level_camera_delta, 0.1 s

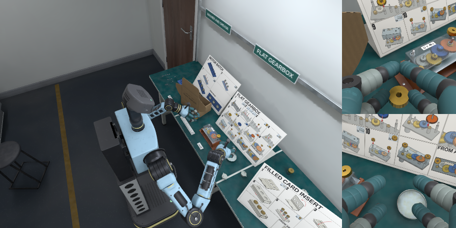R 303 1105 648, 52 60 61, 76 -1 -65, 29, tips 18 -22 131, 19 23 131, -19 23 131, -19 -23 131. L 133 1127 921, 86 50 -11, -12 1 -99, 0, tips 19 7 131, 19 -6 131, -19 -18 131, -19 18 131. Base. Camera 1259, -3 76 64, 100 4 0

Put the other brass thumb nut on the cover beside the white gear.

R500500500500500500501t500500500i500501500m500500500r500500500 L567495464501467488500t500498499i500504498m500505499r500495498 B500500500
